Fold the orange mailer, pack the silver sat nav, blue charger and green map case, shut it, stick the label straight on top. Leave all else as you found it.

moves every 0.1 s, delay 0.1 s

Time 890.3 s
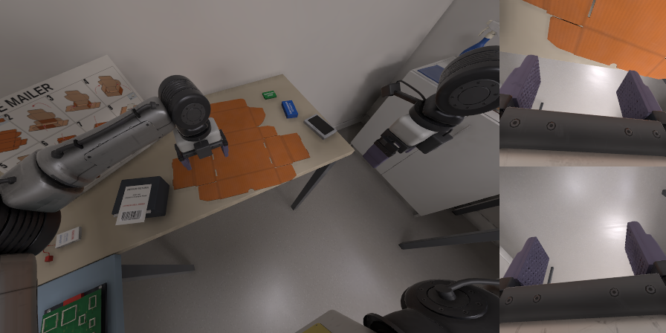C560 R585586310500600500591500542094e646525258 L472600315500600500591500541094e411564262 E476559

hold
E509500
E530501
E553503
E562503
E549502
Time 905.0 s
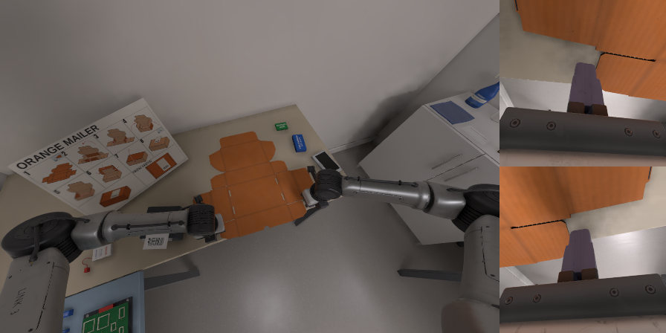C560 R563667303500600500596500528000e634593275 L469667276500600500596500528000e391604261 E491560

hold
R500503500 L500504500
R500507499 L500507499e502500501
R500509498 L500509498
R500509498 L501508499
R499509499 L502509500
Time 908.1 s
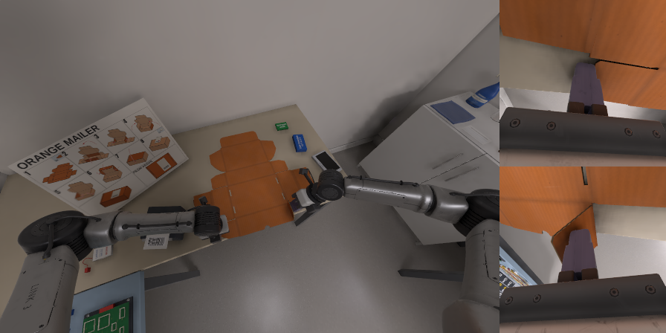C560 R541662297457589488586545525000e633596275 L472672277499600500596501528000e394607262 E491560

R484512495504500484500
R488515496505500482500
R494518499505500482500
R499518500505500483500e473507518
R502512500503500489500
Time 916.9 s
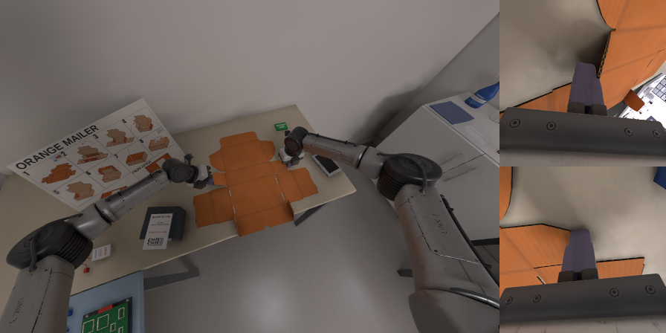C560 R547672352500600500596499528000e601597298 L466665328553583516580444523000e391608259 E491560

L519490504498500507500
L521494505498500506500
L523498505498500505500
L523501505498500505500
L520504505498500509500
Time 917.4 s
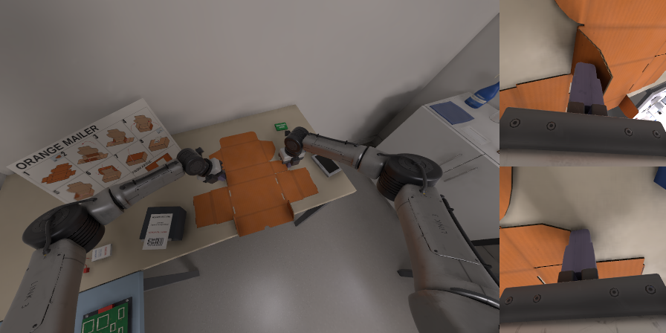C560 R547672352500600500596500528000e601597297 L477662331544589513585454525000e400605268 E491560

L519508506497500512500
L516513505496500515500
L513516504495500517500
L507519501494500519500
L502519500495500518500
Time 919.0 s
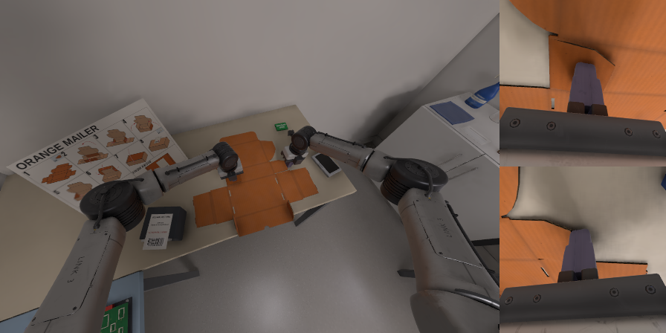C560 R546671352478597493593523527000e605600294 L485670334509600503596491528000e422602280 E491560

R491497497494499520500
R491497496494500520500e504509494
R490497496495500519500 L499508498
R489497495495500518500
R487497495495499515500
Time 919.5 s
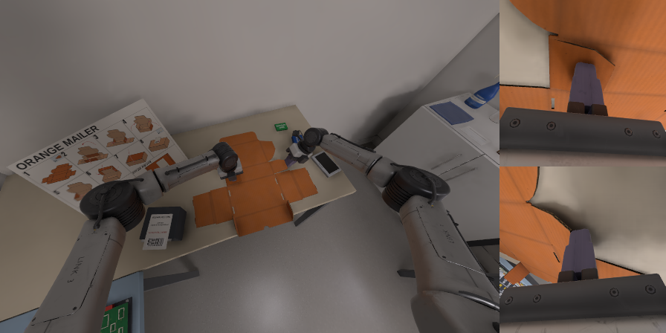C560 R545669352448584485581554524000e608605291 L484670334508600503596491528000e422602280 E491560

R485494494498499507500
R484490494500499499500
R487486495502500494500
R485487495502500492500
R482490494502500493500
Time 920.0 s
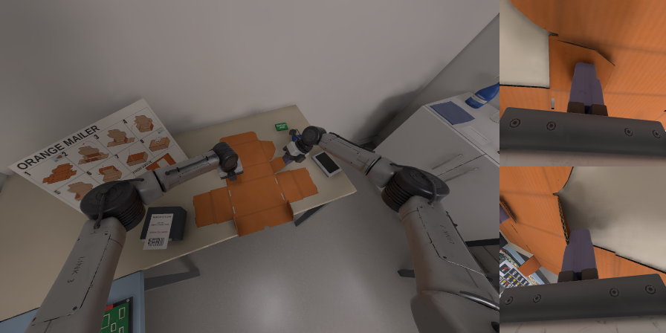C560 R538664349449585485581553524000e608603292 L484670334509600503596491528000e422602280 E491560

R479493493502500494500
R478497492501500495500
R478501492501500495500
R480505493502500492500e486494509
R480509493504499488500
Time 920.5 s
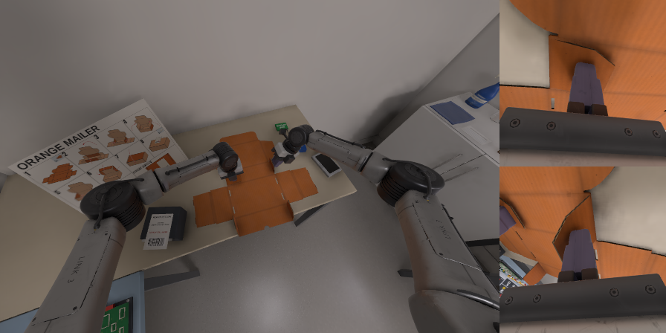C560 R527663346459590488587543526000e602601296 L484670334509600503596491528000e422602280 E491560

R483513494504500484500
R487516495505500483500
R493519497505500482500
R499519498505500483500
R501513499503500489500
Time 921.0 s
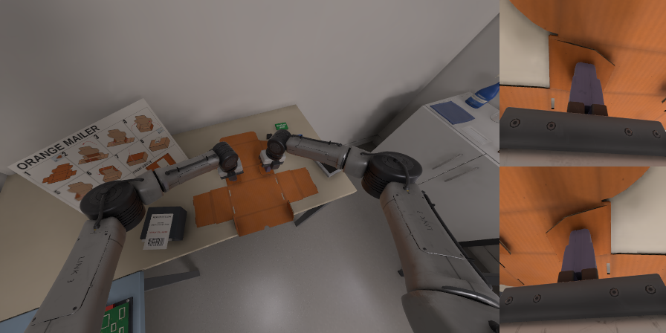C560 R521670344488599496595513528000e590599301 L484670334509600503596491528000e422602280 E491560

hold
R502507500500500499500
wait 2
R502506499
R502505499 L500507497
hold
R503505498 L500507496
R503505496 L501507494
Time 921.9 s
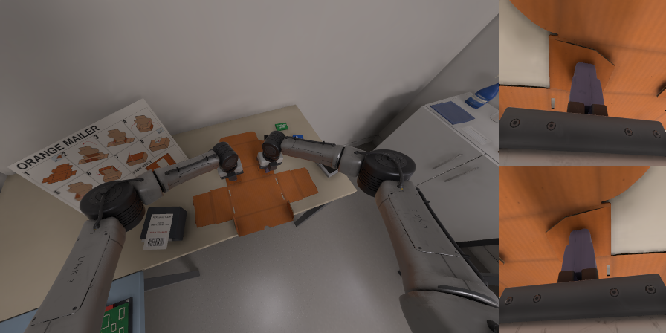C560 R521670344492600497595509528000e589598301 L484670334509600503596491528000e422602280 E491560

R504505494 L502507492e499499500
R504505493 L502507491e499499500
R504505493
hold
L500507495
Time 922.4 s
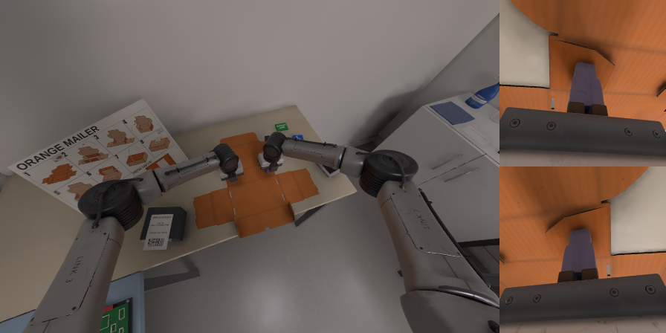C560 R522670343491600498595509528000e590598301 L485670332509600503595491528000e421601280 E491560

hold
hold
R502494498500500499500 L496495496499500501500
R503482500500500498500 L492483496499500502500
R509474504e508482503 L486475497
R516475508 L481475497
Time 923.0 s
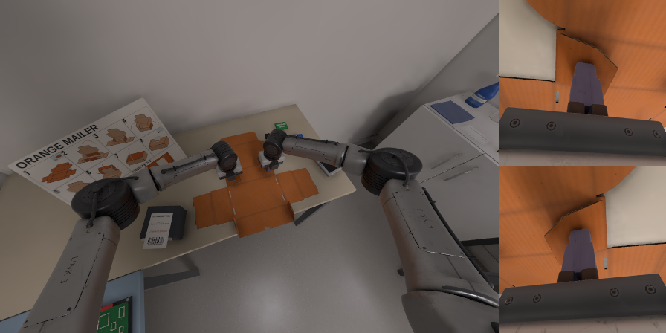C560 R523664343493600498596507528000e592594302 L482664331507600502596493528000e418598280 E491560

R525483509 L475482494
R527490507500499500540 L473490490499501500534
R519492505500497500540 L479493490500503501500
R509491503500494500540 L489490489501505502500
R503486503500489500540 L493484484502510504500
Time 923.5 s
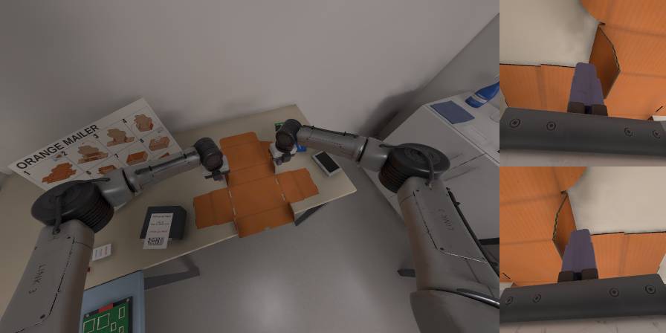C560 R533657347493600498594507533000e599590300 L472657327506600503597494525005e406593276 E491560

R504482503501484499540 L491480477502514505500e483482495
R503479503501481499540 L493480471502517505500e482480494
R501480502501481499540 L497483469503518506500
R495484500500481500540 L505489466503519506500
R489491498500480500540 L513494464503519506500
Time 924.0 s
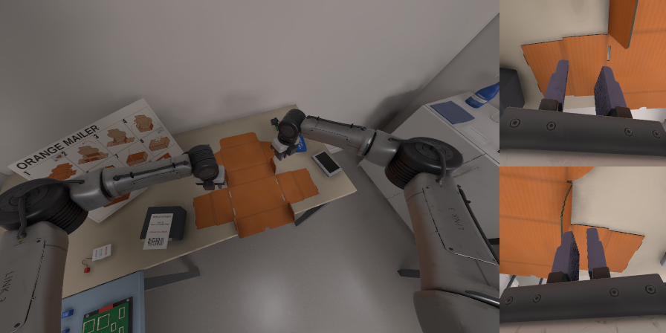C560 R534648348495600497579506561023e600585301 L470648312497600508600503495034e399585273 E491560

R482496496501480499540 L517498463502518506500
R478499494501480499540e483496507 L518498463503518506500
R475500492501480500540 L518499463503518506500
R476500493501480500540 L519499464503518506500
R476501493501480499535 L520499465503518506500e520495512
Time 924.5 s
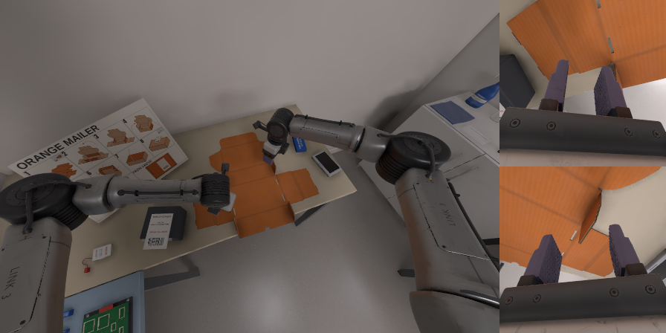C560 R523647345497600498552504585068e592584304 L479647293490598516592515463034e404584277 E491560

R476501493501481499500 L521499466503518506500
R476501493501481500500 L525501472503518506500
R477502493501480500500 L531503479502518506500
R477503493501480499500 L537504485502519506500
R477504493501480499500 L539505490503518506500
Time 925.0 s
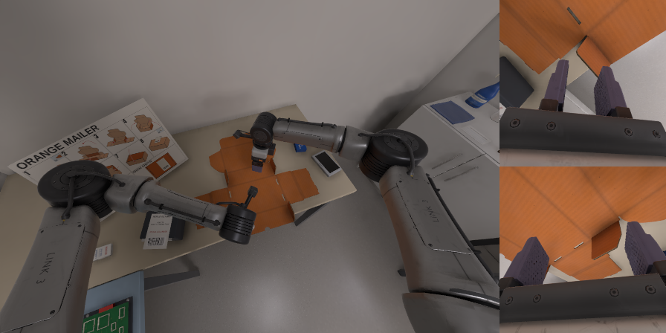C560 R510647341499600499519502598094e582585306 L493648280486596525573527437034e422584284 E491560

R476504493501480500500 L540506492503518505500
R477505493500480500500 L538508493503518505500
R477505494501481500500e479498503 L530515495503519506500
R477507493501481500500e479501502 L521523497503518506500
R481514494501484500500e480506501 L511530500503517505500
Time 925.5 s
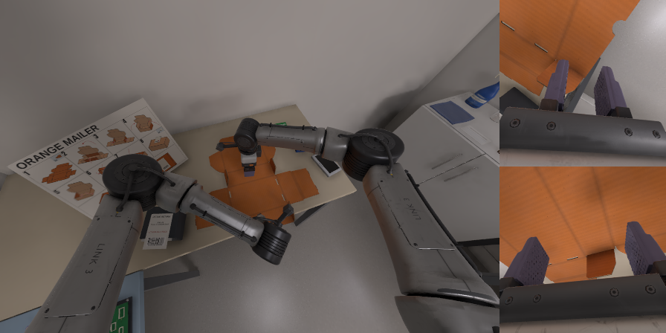C560 R498650338500600500483500598094e572586307 L511654277486593535545537419034e444587288 E491560

R486525496500488500500 L503533502503516505500
R492536498500494500500 L499528502502513504500
R496542499501497500500 L500519501501509502500e506505499
R500539499 L500509501501504501500e504500500
R500529500500500500500
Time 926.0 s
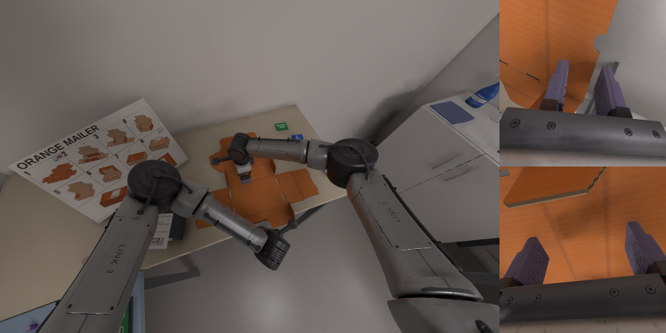C560 R494668336500600500471500596094e565595305 L512667278488591541525542413034e449590288 E491560

R500517501
R500508501
R500504499
R501504499
hold
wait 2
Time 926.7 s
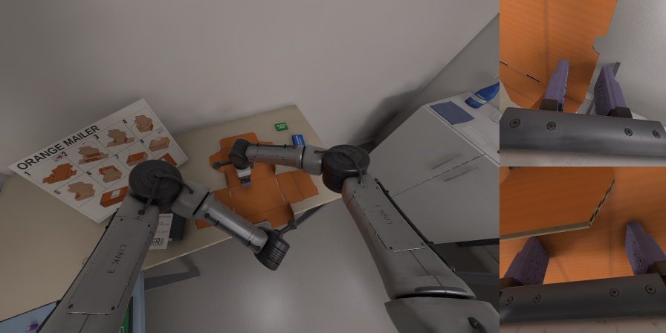C560 R494672337500600500471500596094e564598305 L511667278488591541526542413034e449590287 E491560

R501505499 L499508500
R501506499 L498515501
L497514503
L498509505
L498504505
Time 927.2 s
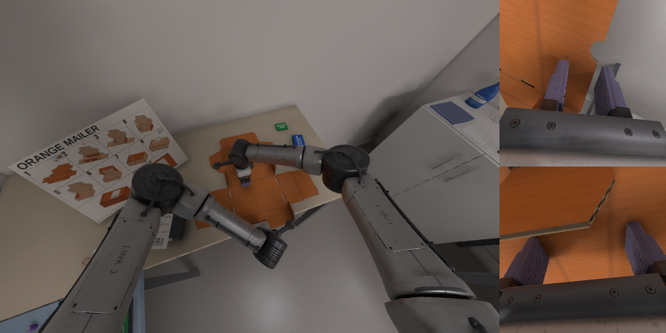C560 R494672337500600500471500596094e564598304 L511672279488591541526542413034e448593287 E491560

L499501505
L498496506501500500500
L499493505502500500500
L498489506503500501500
L498487508504500501500
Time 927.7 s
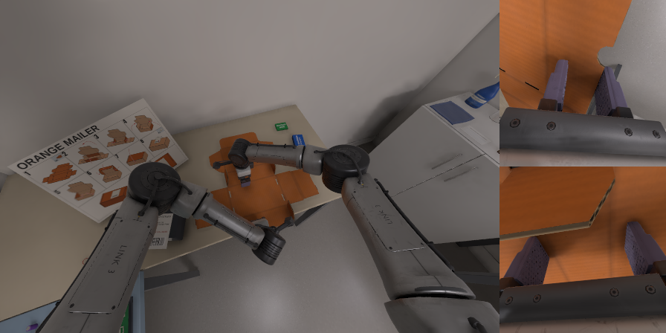C560 R494672337500600500471500596093e564598305 L510670281488590542525544414036e447592287 E491560

L497485510504500501500
L496485511
L496486514500499500500
L495488516497499499507
L494490518494499498500e485487501
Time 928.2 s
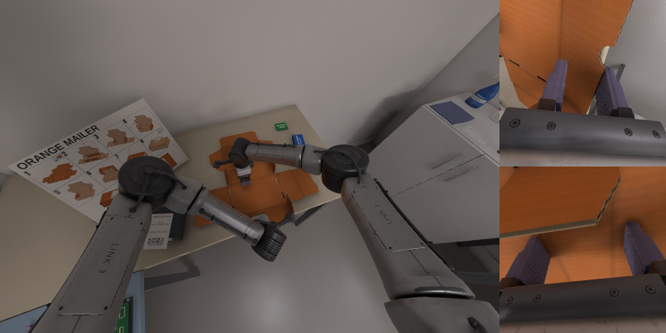C560 R494671337500600499471501596091e563598305 L509663285488590541526543413037e444586288 E491560

L494494518490500497500e482489500
L494498517486500496500
L495502515483499496500
L496505512482499495500
L497507510483500495490
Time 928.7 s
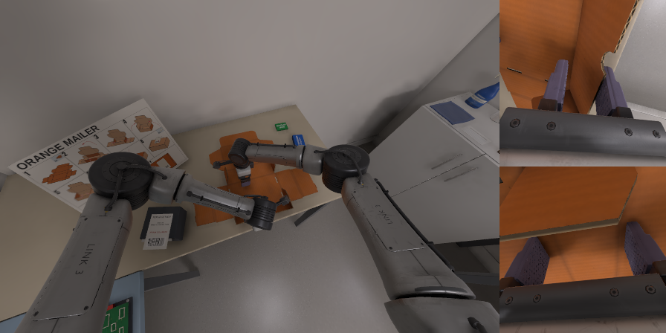C560 R494672337500600500471500596093e564598304 L507662292495599516528517405035e434584287 E491560

L497507506486500496500
L498505503489499497500
L499503501494499498470
L499502501498500499500
hold
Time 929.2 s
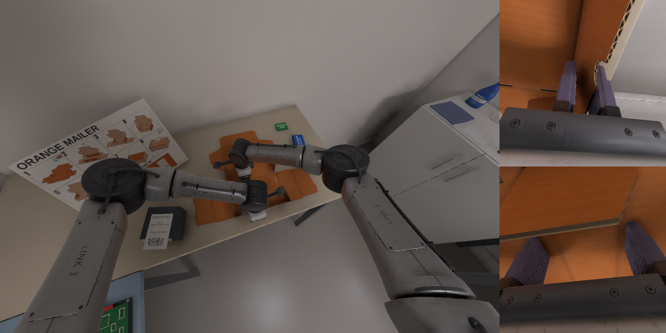C560 R494672337500600500471500596093e564598304 L506663293500600500528500404010e431587286 E491560

hold
hold
hold
hold
R500497497500500500487
R500486497
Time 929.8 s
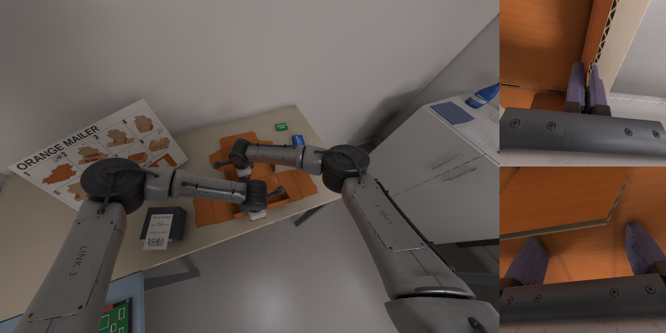C560 R494672337500600500471500596094e564598304 L506663294500600502528502404003e431587286 E491560

R500467498
R502453501e511472507
R508453503e514472506
R517463504e521476503
R532479508
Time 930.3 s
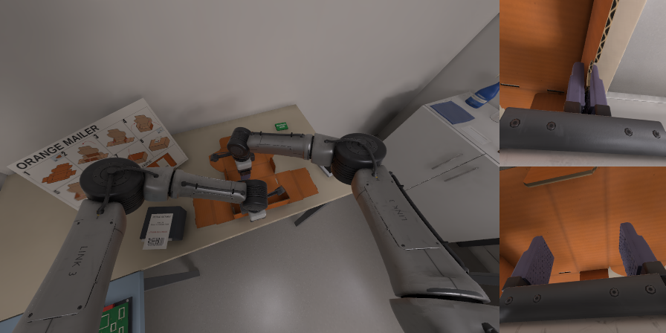C560 R496653337500600500471500596081e571586307 L506663294500600501528501404003e431587286 E491560

R544491512
R551498514
R552500514
R547506513
R538514510e524502493
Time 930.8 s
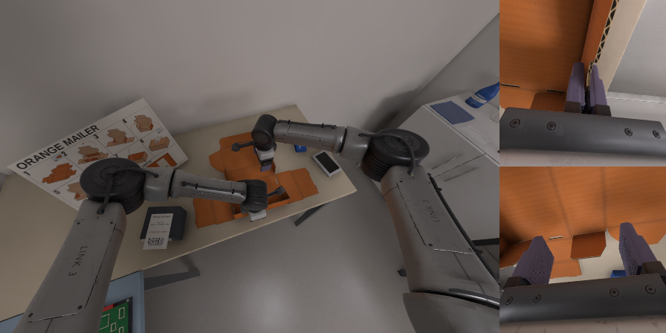C560 R519649344500600500471500596081e590585304 L506663294500600501528501404003e431587286 E491560

R523525506
R511534503
R503532500
R501523498
R502511491
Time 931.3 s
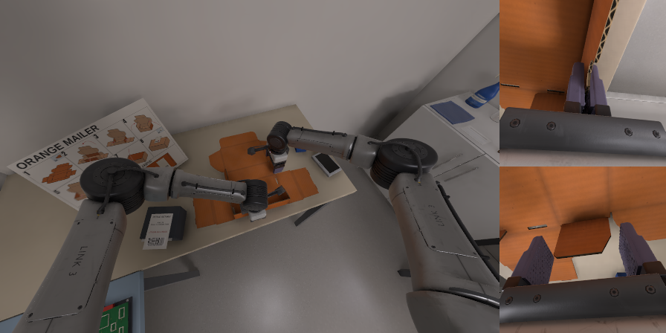C560 R528662346500600500471500596081e592591302 L506663294500600501528501404003e431587286 E491560

R505503483
R505493483
R505488483
R504485482
R505485481e513488497
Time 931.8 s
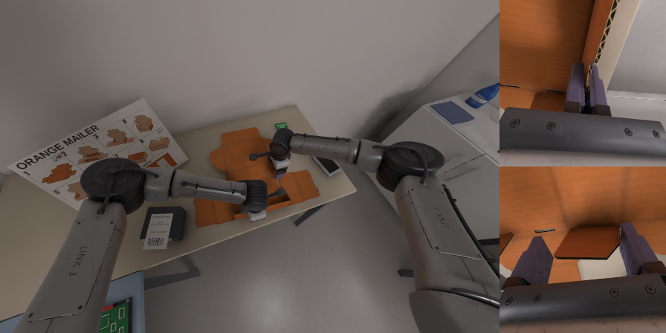C560 R530661340500600501471499596082e599589300 L506663293500600500526499403003e431587286 E491560

R505487479498500499500
R506490477497500499500
R507494475495500499500
R507497474494500499500
R508501473494500498500
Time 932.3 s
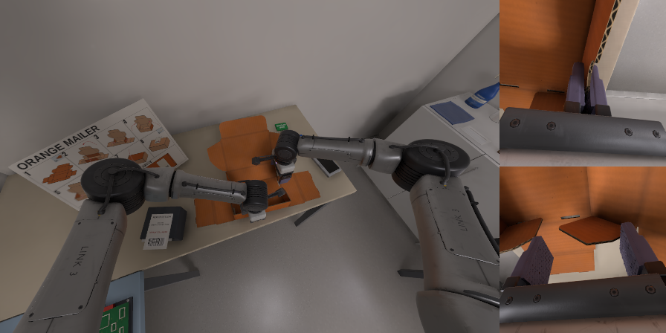C560 R533654330500600498472502596082e605585298 L506663293500600499525499403003e431587286 E491560

R508506473495500498500
R508511475
R507514478
R504514484
R502513490498500499500
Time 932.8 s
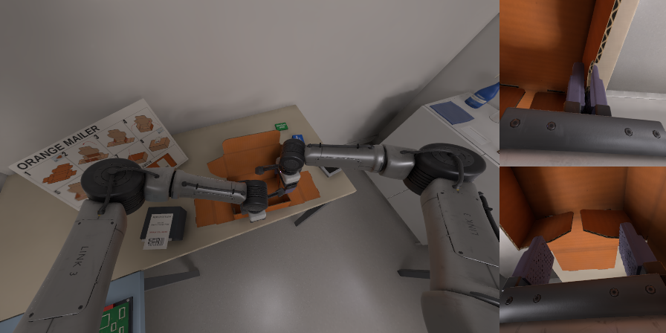C560 R536655319501600497472503596080e610586296 L506663293500600499526499403003e431587286 E491560

R499512495500500500500
R498512495501500500500
hold
L499501501
hold
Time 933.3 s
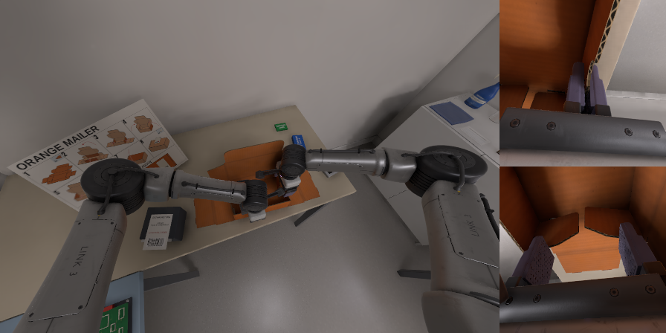C560 R536656319500600500471500596080e610587295 L506663293500600499526499403003e430587286 E491560

hold
L499501502
R499512497499501500500 L499501504501498500500
R500512499499502500500 L499501507501500500500
R502512501499503500500 L498501511502501501500
R503512503498504500500 L499501514502502501500
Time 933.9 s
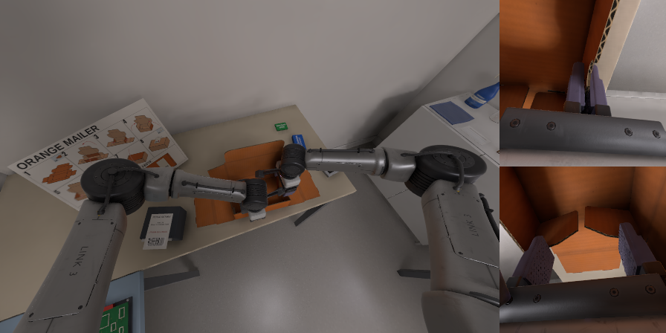C560 R536655319500600500473500596079e610586296 L506663294501600498525498403003e431587286 E491560

R505512504498505500500 L499501517502503501500
R505512505498506500500 L499501518502504501500
R505512505499506499500 L500501519502504501500e506496502
R505512505499506499500e498502501 L500501519502504501500e506496502
R505511505499506500500 L500501519502504501500e504497501
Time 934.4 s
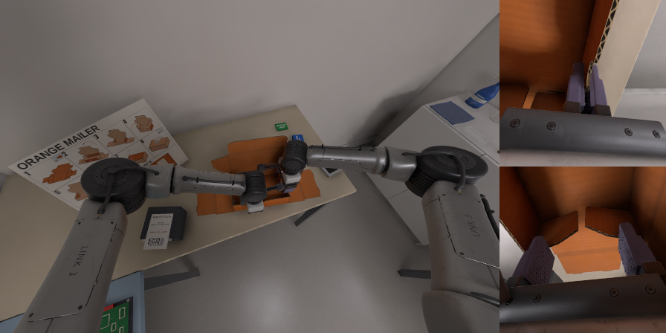C560 R537655323500600500483500599079e611586295 L506663301500600498515498401003e432586287 E491560

R504511505498506500500 L500501518502504500500e504498501
R504511504498505500500 L500501517502503500500
R503511504499504499500 L500501515502502500500
R503511502499504499500 L501501513502501500500
R502511500 L501501510502500500500
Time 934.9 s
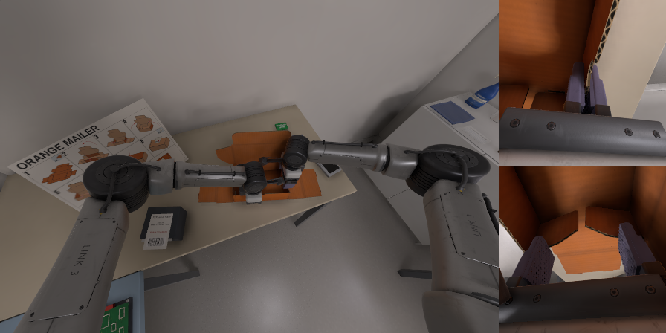C560 R539655327500600500493500600079e610586296 L505663309500600498505498400003e433585287 E491560

R502512499 L501501507502499500500
R501512498498501500500
hold
hold
L501501503502498501518
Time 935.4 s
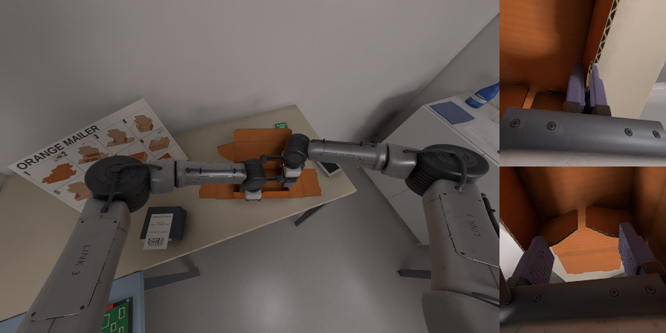C560 R539655328500600500495500600080e610586296 L505663310500600499503499400003e433586287 E491560

hold
hold
hold
hold
hold
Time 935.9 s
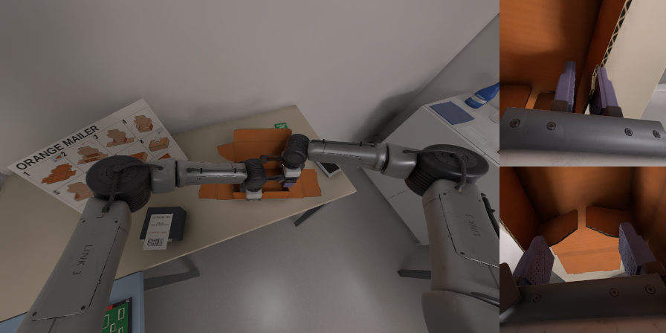C560 R539655328500600500495500600080e610586296 L506663311500600500505500400021e434586287 E491560

L499500498
L499493498
L499485499
L498475500500499499500
L495470500499497499500
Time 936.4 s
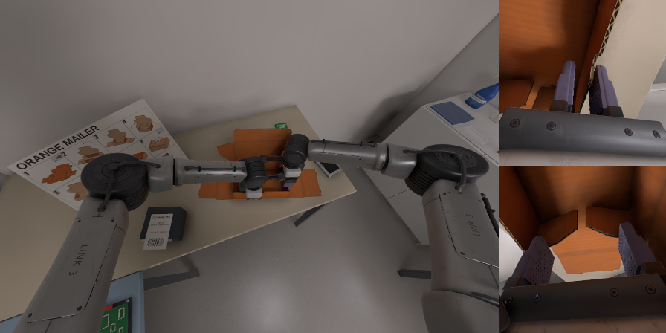C560 R539655328499600500495500600080e610586296 L505657311500600500505500400021e432582287 E491560

L486475501499492500500
L478486503500487500500
L472494504500484500500e477491495
L470498504500482500500
L469500505500481501500
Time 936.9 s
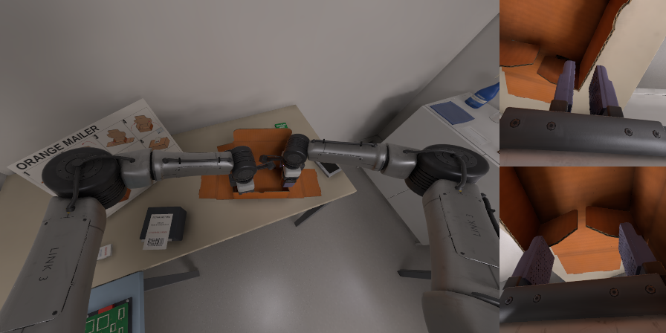C560 R539655328500600500495500600080e610586296 L494649313500600500528500404021e422576285 E491560

L468500505499482500500
L468500505499482500500
L468500505500481500500
L469500505500481500500
L469500505500481500479e479497490
